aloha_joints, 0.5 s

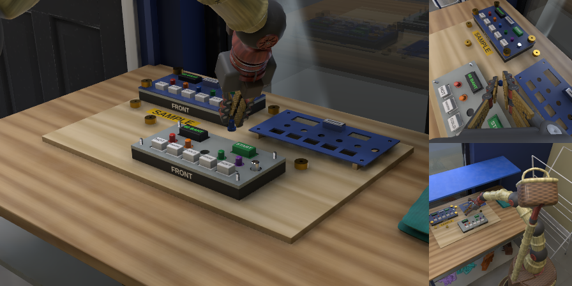R joints -22 23 31 74 51 37 88, 682 408 79, 19 58 -79, 97 -25 4, 11. Torso joints 49. Base. Camera -6 -603 589, 49 76 -42, 83 -55 -3
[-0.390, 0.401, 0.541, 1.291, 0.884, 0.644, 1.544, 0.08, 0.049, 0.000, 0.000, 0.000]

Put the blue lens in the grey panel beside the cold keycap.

[-0.530, 0.214, 0.444, 1.707, 0.467, 0.246, 2.331, 0.05, 0.049, 0.000, 0.000, 0.000]
